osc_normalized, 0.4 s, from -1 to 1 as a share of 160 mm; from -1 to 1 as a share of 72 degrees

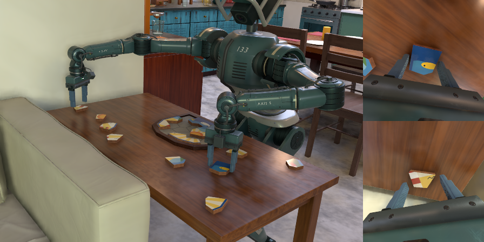R 607 -415 40, 0 0 -100, 83 56 0, 74. L 415 329 19, 0 0 -100, -46 89 0, 66. Base. Camera 1195 1204 605, -54 -77 -35, -83 56 5

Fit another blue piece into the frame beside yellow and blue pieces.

[0.000, 0.000, 0.000, 0.000, 0.000, 0.000, -0.34, 0.003, 0.001, 0.014, 0.000, 0.000, 0.000, 0.03, 0.000, 0.000, 0.000]
